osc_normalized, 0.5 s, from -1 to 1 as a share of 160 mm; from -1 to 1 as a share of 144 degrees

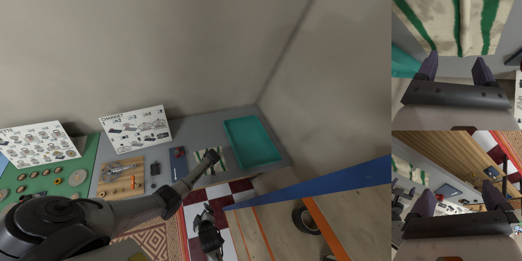R 238 16 129, 30 36 -88, -94 -2 -33, 94. L 555 158 80, 33 19 -93, -50 87 0, 70. Base. Head 35 57. Camera 217 40 949, 44 31 -84, 58 -81 0

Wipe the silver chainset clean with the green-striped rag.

[0.000, 0.000, 0.000, 0.000, 0.000, 0.000, -1.00, 0.039, 0.016, -0.307, 0.000, 0.000, 0.000, -0.49, 0.000, 0.000, 0.000, 0.000, 0.000]
